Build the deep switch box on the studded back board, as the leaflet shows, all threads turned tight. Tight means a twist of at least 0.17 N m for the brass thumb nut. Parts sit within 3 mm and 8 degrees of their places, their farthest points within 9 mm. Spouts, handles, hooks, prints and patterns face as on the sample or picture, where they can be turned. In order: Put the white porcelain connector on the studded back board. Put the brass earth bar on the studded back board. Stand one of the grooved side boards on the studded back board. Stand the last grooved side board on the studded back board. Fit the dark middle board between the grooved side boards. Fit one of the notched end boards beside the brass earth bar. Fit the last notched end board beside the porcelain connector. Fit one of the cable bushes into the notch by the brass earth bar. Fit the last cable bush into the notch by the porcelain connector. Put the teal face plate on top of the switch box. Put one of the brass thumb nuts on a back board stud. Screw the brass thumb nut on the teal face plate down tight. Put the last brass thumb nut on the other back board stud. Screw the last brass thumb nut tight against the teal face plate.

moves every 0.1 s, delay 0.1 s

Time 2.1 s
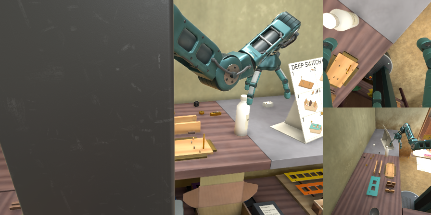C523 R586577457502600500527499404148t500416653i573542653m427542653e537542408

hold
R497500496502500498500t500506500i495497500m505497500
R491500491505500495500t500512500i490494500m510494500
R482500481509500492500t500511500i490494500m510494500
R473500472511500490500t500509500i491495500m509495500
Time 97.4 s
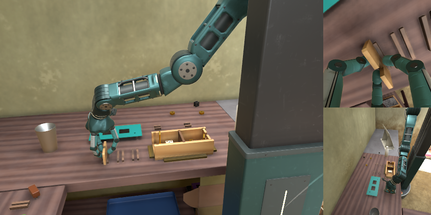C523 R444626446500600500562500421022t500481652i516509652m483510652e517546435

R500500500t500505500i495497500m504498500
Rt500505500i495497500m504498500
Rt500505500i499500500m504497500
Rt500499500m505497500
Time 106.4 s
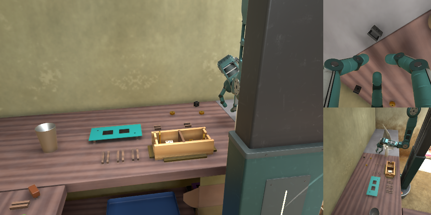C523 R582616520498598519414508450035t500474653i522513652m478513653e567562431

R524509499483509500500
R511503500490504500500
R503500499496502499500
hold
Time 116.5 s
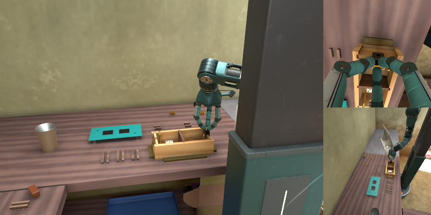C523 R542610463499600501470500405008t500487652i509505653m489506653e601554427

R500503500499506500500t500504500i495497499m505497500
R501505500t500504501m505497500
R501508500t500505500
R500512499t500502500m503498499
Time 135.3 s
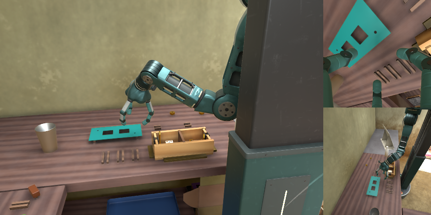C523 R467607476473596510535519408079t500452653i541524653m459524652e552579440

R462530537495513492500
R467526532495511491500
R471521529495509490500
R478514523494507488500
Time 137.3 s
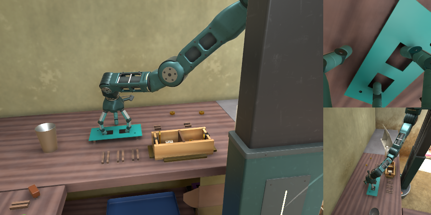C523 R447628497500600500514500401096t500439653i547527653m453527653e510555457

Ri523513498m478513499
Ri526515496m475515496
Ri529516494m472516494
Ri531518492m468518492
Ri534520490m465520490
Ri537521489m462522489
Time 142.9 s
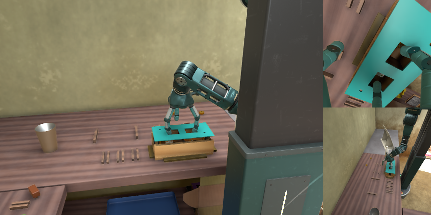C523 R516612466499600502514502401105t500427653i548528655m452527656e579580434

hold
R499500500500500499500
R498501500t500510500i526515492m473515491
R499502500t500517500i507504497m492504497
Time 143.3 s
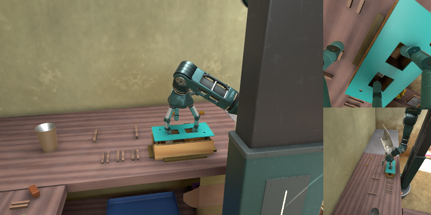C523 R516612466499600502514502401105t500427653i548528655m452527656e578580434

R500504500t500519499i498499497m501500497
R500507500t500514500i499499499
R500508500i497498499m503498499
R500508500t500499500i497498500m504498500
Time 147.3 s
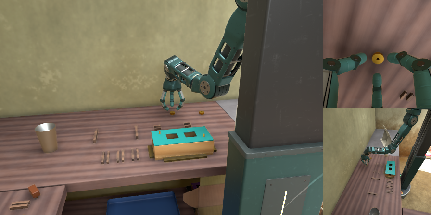C523 R511623541501600499501499400043t500470653i526515653m474515653e547572468

R500499499
hold
hold
hold
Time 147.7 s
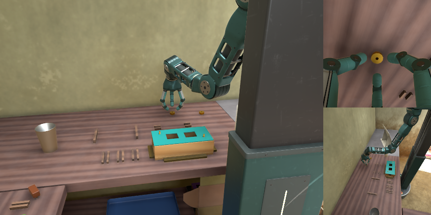C523 R511622541500600500501500400043t500470653i526515653m474515653e547572468

R500500500500494500500
R500501499501489500500
R501504499501492500500
R501507500500497500500
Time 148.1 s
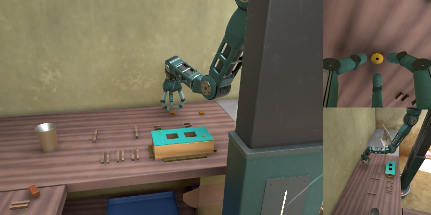C523 R511623540500600500511500401043t500470653i526515653m474515653e548572467

R500512500
R499516500t500503500i497498500m503498500
R500515500t500505500i495497500m505497500
R500509500t500505500
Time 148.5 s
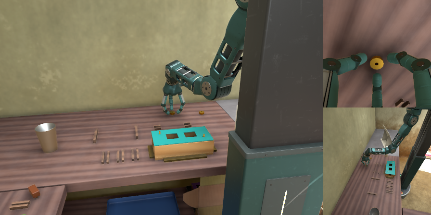C523 R511628540500600500512500401041t500471653i525514653m475514653e548573467

R500504500t500505500i495497500m505497500
Rt500505500i495497500m505497500
Rt500505500i495497500m505497500
Rt500505500i495497500m505497500
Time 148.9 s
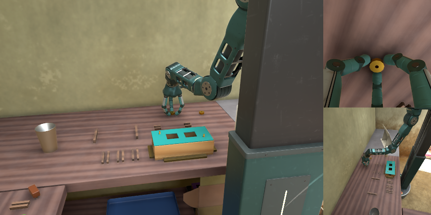C523 R511630540500600500512500401027t500478653i519511653m481511653e548573467

Rt500505500i495497500m505497500
Rt500502499i498499499m502499499
Rt500504497i494497496m507496496
Rt500508496i490494494m511494494
Rt500509496i488493494m512493494
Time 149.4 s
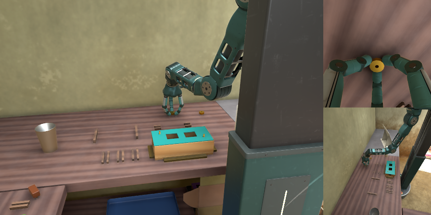C523 R511630540500600500512500401023t500480653i517510653m483510653e548573467

hold
Ri490494495
hold
R500497500
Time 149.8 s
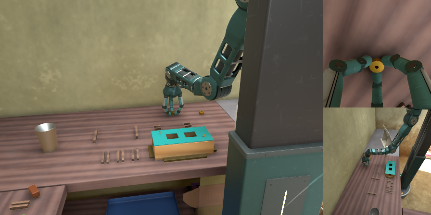C523 R511630540500600500512500401021t500481652i516509652m484509652e548573467

R500494500
R500488500
R500484500
R500486500
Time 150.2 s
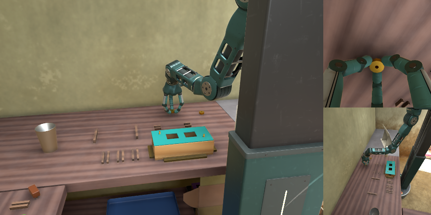C523 R511627540500600500512500401021t500481652i516509652m484509652e548573467

R500490500
hold
hold
hold
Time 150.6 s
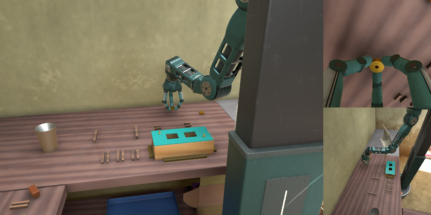C523 R511623540500600500512500401021t500481652i516509652m484509652e548573467

R497492493505498504500
R493483482510494509500
R489473465514489511500
R485467452515486510500
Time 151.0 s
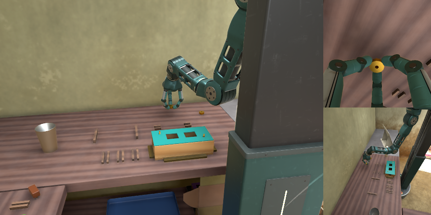C523 R509618536492599509517511402021t500481652i516509652m484509652e551575461

R483474445514483509500
R482485442512482507500
R484495441509481504500
R486499442507482501500
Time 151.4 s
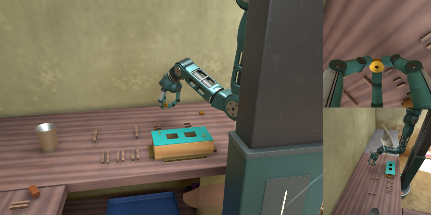C523 R502609513476594525537533413021t500481652i516509652m484509652e564581440

R489501442504482498500
R490501442501481495500
R492501444497481492500
R494501444494482489500
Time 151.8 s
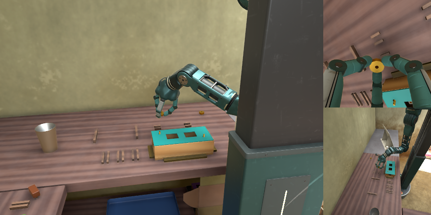C523 R497609488474594523560534428021t500481652i516509652m484509652e576580431

R495500448492482486500
R497500453491483485500
R497500465490487485500
R498501478490492486500
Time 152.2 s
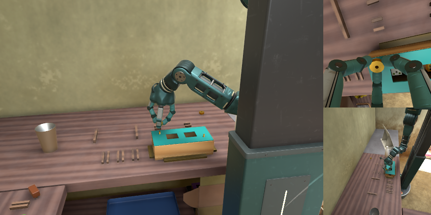C523 R496609467489599508581514443021t500481652i516509652m484509652e576580434

R499500490493496491500
Ri490495495m512492494
hold
hold
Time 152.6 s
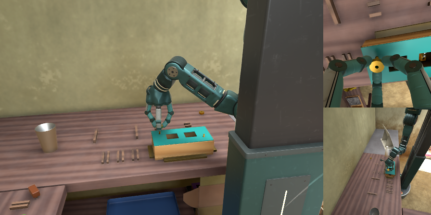C523 R496609463499600500585501447021t500481652i516509652m484509652e568581436

R500501500
Re502496499
Re505492499
Re506487498
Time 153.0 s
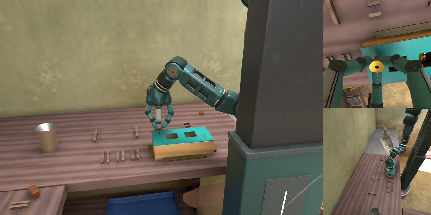C523 R496609463499600500585501447021t500481652i516509652m484509652e569580436

Re507485498
Re508482498
Re508480498
Re507479498
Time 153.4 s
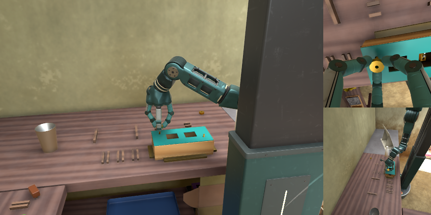C523 R496609463499600500585501447021t500481652i516509652m484509652e571574435

Re507480498
Re506481498
Re504483499
R500499500e503486499
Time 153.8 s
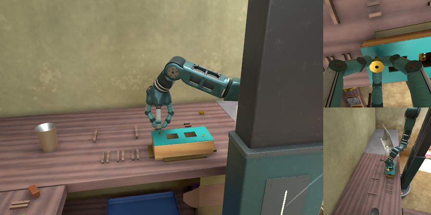C523 R496609463499600500585501447021t500481652i516509652m484509652e573565435

Re502490499
hold
hold
hold
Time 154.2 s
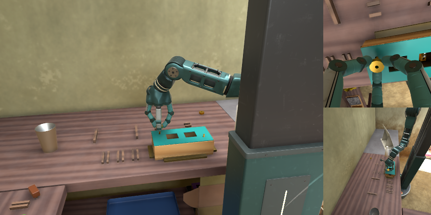C523 R496609463499600500585501447021t500481652i516509652m484509652e574561434

Rm512492494
Rm512492494
Rm512492494
Rm512492494
R500500499501500501500m512492494
R500501499m512492494
R501503499m512492494
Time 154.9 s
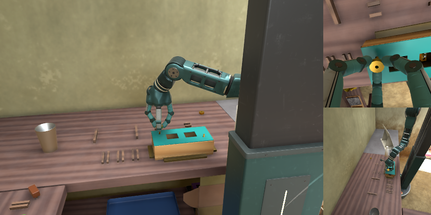C523 R496609463498600501585502447021t500481652i516509652m484509652e575561434

R501506500m512492494
R500508500m512492494
R500509500i490495496m512492494
R500508500i490495496m512492494
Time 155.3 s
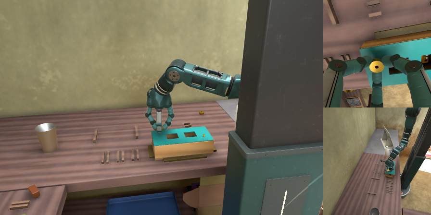C523 R496612463498600501585502447021t500481652i516509652m484509652e575561434

R500505500500505500500i490495495m512492493
R500502500500515500500i489495495m512492494
R500501500500527500500i490495495m511492494
R500501500500539500500i490495495m511492494
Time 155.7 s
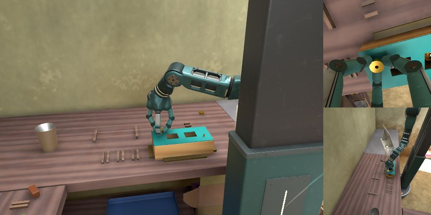C523 R496613463498600501576502435021t500481652i516509652m484509652e575561434

R500501500500546500500i490495495m511492494
R500501500500549500500i490496496m511492494
R500501500500549500500i490496496m511492494
R499501500500550500500i490496496m511491494
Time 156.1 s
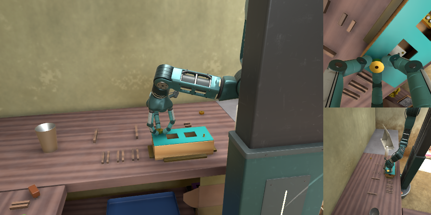C523 R496614462499600502520502402021t500481652i516509652m484509652e567561436

R499501500500546499500i490495495m511491494
R500501500499537499500i490495495m511492494
R500501500499525500500t500504499i494497498m506495497
R500500500t500501500i499500500m501499500
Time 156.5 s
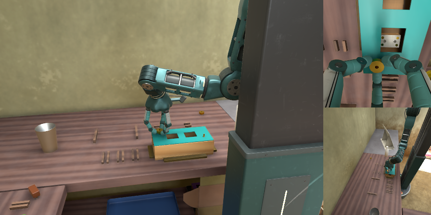C523 R496614462500600502461502408021t500481652i516509652m484509652e555561438

R500500500500503499500t500499500i501500500m499500500
R500500500t500499500i501501500m499501500
R499500499500497500500t500498500i502501500m498501500
R499500498500492500500t500497500i502501500m498501500
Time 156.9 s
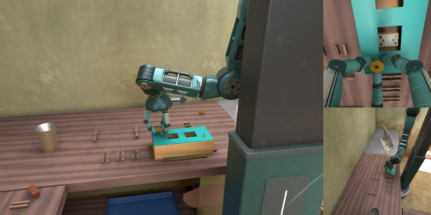C523 R496613462501600502456503410024t500479653i517510653m482510653e553560438

R499500497500489500500t500491500i508505500m493504500
R499500497500488500500t500484499i512507500m489506500
R500500497500487500500t500481499i515509500m485508500
R500500498500487500500t500483500i516509500m484509500
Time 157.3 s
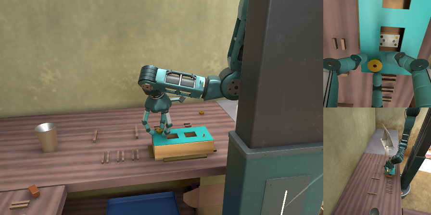C523 R496613461501600503470503405045t500467652i526515653m474515653e555561437

R500500498500488500500t500488501i514508500m486508500
R500500497499488501500
R501500497499487501500t500497500
R502500497500487500500
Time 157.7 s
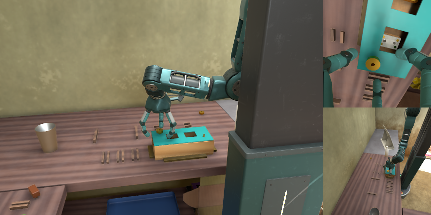C523 R496613460500600502488502401078t500452653i541523653m459523653e559561437

R501500497501488500500
R501501497500488500500
R501500498500488500500
R502500498500488500500
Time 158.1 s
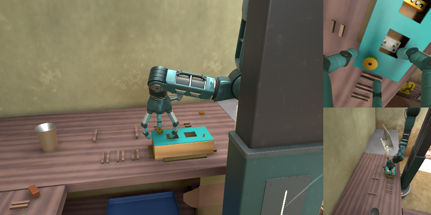C523 R496614459500600502507502400080t500452653i542524653m459524653e563561437

R503500498500488500500
R503500498500487500500
R502500498500490500500
R501500499500495500500
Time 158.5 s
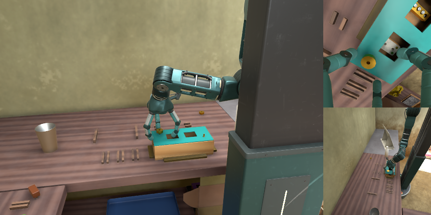C523 R498614458500600502525502403080t500452653i542524653m458524653e567561436

hold
hold
R501500495499500500500
R503499490498500500500
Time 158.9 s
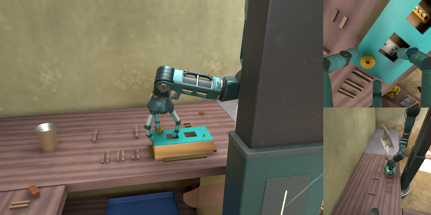C523 R497614458499600502527502404080t500452653i542524653m458524653e568561436

R509499491498500500500
R513500495
R514501493t500502500
R511501489t500504500
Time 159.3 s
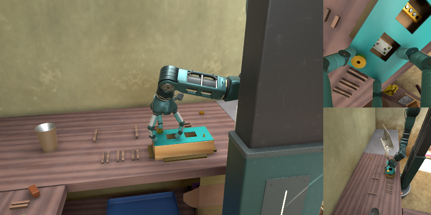C523 R501613455499600500527500404081t500449653i542524653m458524653e572561436

R505500485
R499500484t500505500
R492500485
R485500488t500503500
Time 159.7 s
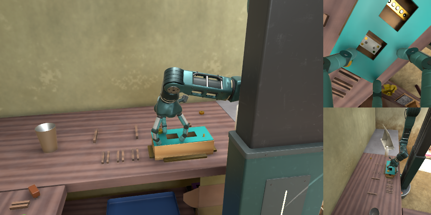C523 R504613449500600501526501404079t500452653i542524653m458524653e574561437

R481500494
R481500501t500497500
R484500507t500495500
R489500512t500494500
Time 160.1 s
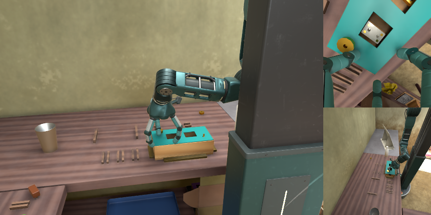C523 R497613447499600500527500404076t500457652i542524653m458524653e569561437

R495500515t500493500
R501500517t500493501
R508500516t500493501
R513500512t500496500
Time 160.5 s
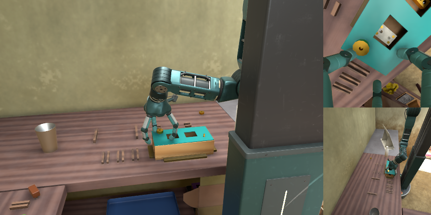C523 R495613453499600500528500404080t500451652i542524653m458524653e566561436

R516500505
R515500500t500500499
R513501494t500502500
R510501489t500503500
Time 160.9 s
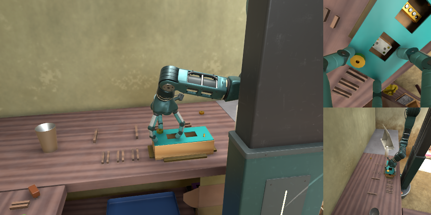C523 R501614455499600500527500404083t500447652i542524653m458524653e572561436

R505500485t500504500
R499500484t500506500
R492500485t500507500
R485499488t500507500
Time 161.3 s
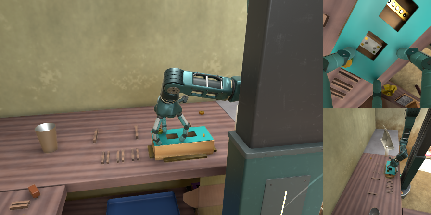C523 R504614449500600501526501403081t500450652i542524653m458524653e574561437

R480499493
R479500500
R483500507t500496501
R489500513t500495501
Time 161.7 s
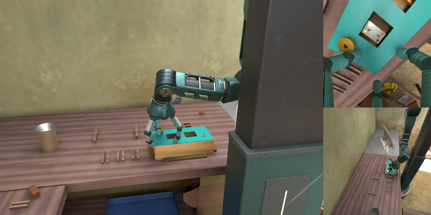C523 R497614447500600500527500404076t500457652i542524653m458524653e569561437

R496500515t500494501
R502500516t500493501
R508500515t500493500
R513501512t500495500
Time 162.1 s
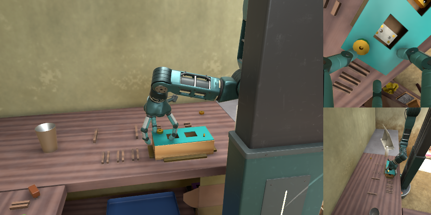C523 R495614453499600500528500404080t500451653i542524653m458524653e566561436

R516501506
R516500500
R514500494t500501500
R510500489t500503499
